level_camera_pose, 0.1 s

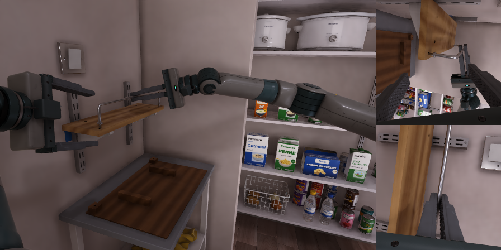R -181 113 744, -97 23 12, -22 -97 8, 7. L -231 131 499, 28 30 91, -12 -93 34, 110. Base. Camera 1238, 1 27 96, 100 -3 0
R455528436403523512478403508007 L442533375528530591488407534110 B500500500

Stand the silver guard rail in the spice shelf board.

R455530436403523512478403508000
